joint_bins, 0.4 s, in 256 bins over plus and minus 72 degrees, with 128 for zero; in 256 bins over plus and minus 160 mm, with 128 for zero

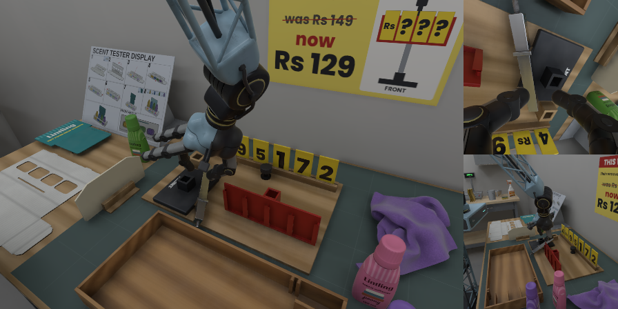R joints 59 46 47 119 -13 36 -130, 576 -88 952, -1 44 -90, -51 77 39, 30, tips 0 -28 176, 30 125 157, 0 26 178, -30 125 157. Torso joints 576. Camera 262 -505 1349, 58 58 -57, 68 -73 -5

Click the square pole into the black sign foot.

129 134 131 123 122 136 121 50 128 128 128 128 128 128 128 128 128 128 128 128 128
